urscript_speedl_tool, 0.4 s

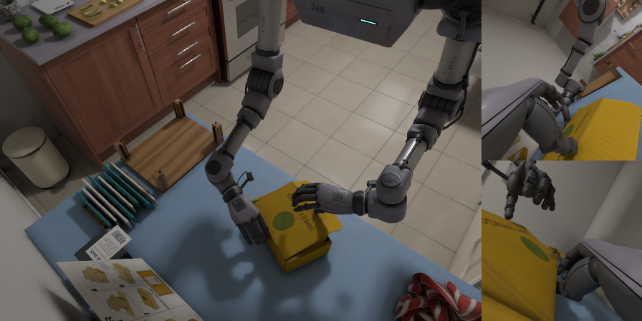R 15 899 439, 41 77 -49, 32 -62 -72, 13, tips 15 33 125, 22 61 125, 5 60 126, -12 61 121, -31 62 110. L 142 813 494, -59 79 15, 76 61 -24, 65, tips 14 -5 124, 24 -84 125, 5 -85 125, -14 -85 122, -36 -84 109. Base. Camera 963, -5 78 63, 100 6 0

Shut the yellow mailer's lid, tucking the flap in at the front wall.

speedl(in_tool([0.000, 0.000, 0.000, 0.00, 0.00, 0.00]), a=5) # right
rq_move(221) # right
set_thumb([0.000, 0.000, 0.000]) # right
set_index([0.000, 0.000, 0.000]) # right
set_middle([0.000, 0.000, 0.000]) # right
set_ring([0.000, 0.000, 0.000]) # right
set_little([0.000, 0.000, 0.000]) # right
speedl(in_tool([0.020, -0.050, -0.133, 0.08, -0.06, 0.00]), a=5) # left
rq_move(110) # left
set_thumb([0.000, -0.011, 0.000]) # left
set_index([0.000, 0.004, 0.000]) # left
set_middle([0.000, 0.002, -0.002]) # left
set_ring([0.000, 0.000, 0.000]) # left
set_little([0.000, 0.000, 0.000]) # left
set_base([0.000, 0.000, 0.000])
